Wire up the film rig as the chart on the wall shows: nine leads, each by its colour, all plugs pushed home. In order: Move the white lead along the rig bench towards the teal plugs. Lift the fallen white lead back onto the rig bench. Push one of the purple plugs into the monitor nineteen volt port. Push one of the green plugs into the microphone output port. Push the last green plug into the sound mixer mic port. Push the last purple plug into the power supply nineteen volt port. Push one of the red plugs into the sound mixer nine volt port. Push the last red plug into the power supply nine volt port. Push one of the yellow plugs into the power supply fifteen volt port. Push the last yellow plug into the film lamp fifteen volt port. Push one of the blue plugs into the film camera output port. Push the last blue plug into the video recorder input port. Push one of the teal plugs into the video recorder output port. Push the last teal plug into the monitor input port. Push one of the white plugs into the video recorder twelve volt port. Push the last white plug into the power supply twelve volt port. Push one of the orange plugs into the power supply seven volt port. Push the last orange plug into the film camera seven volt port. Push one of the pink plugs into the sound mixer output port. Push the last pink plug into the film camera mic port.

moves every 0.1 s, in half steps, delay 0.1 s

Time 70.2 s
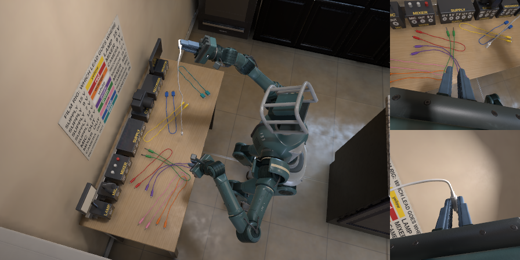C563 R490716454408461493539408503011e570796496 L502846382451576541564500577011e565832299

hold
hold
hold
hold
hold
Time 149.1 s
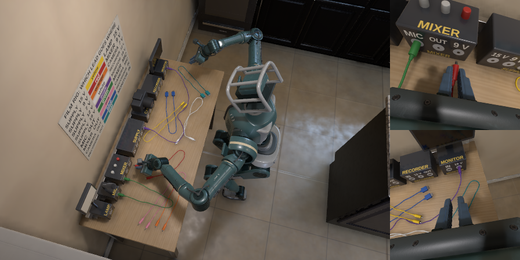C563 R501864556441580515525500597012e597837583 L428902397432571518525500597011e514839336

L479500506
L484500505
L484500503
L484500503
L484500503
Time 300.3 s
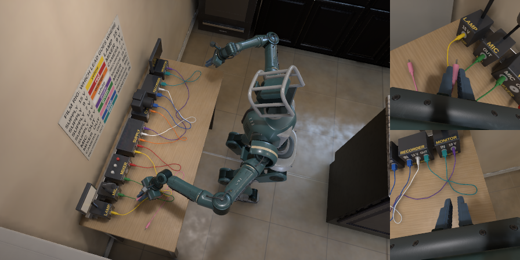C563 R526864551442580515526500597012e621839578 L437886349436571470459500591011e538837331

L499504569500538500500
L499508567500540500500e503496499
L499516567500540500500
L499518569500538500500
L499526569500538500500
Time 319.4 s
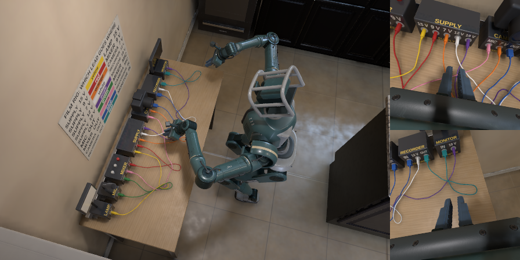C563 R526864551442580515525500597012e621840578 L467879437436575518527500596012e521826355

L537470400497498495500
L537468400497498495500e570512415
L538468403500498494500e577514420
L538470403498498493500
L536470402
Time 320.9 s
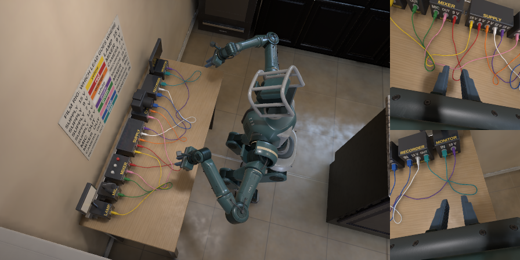C563 R526864551442580515525500597030e621840578 L485864391442580515525500597028e555837320

R500500500500500500540 L500500500500500500540
R500500500500500500537 L500500500500500500538
hold
hold
hold
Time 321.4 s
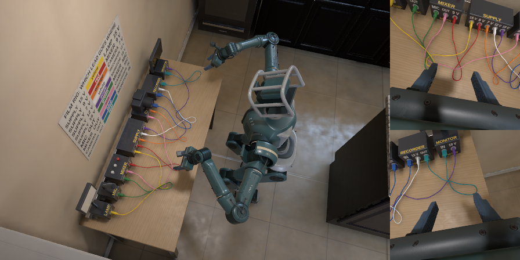C563 R526864551442580515526500597075e621840578 L485864390442580515525500597073e555837320

hold
hold
hold
hold
hold
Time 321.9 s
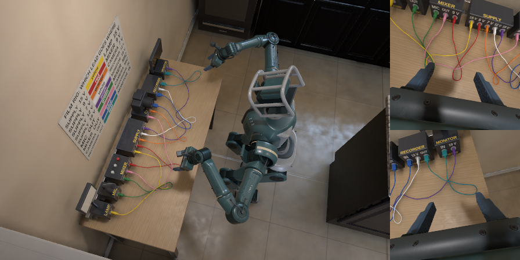C563 R526864551442580515525500597080e621840578 L485864390442580515525500597079e555837320

hold
hold
hold
hold
hold
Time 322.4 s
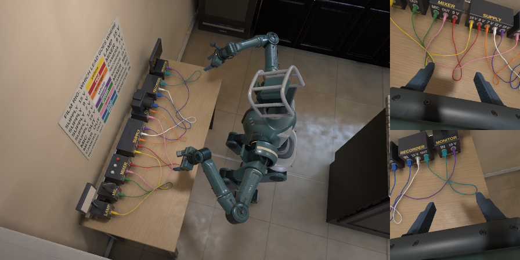C563 R526864551442580515525500597080e621840578 L485864390442580515525500597079e555837320

done
